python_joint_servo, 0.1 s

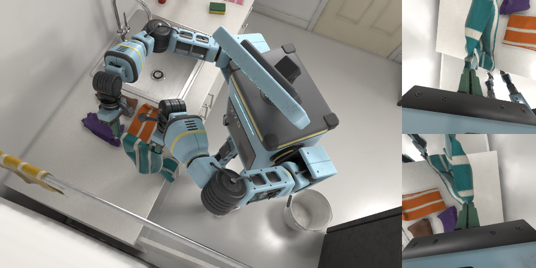R joints 106 32 -85 80 105 -81 -90, 538 -125 1183, 11 35 -93, 63 70 34, 2. L joints 125 6 -101 97 99 -87 45, 409 -14 1178, 31 15 -94, -64 -70 -32, 3. Torso joints 521. Base. Camera 469 400 2173, -21 -38 -90, -94 33 7
right.servo_j([1.853, 0.562, -1.491, 1.397, 1.829, -1.419, -1.573])
right.gripper.move(0.002)
left.servo_j([2.181, 0.106, -1.770, 1.701, 1.728, -1.517, 0.778])
left.gripper.move(0.003)
torso.move(0.521)
base.move(0.000, 0.000, 0.000)

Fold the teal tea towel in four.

right.servo_j([1.882, 0.575, -1.458, 1.371, 1.846, -1.436, -1.595])
right.gripper.move(0.000)
left.servo_j([2.242, 0.081, -1.754, 1.663, 1.766, -1.570, 0.748])
left.gripper.move(0.001)
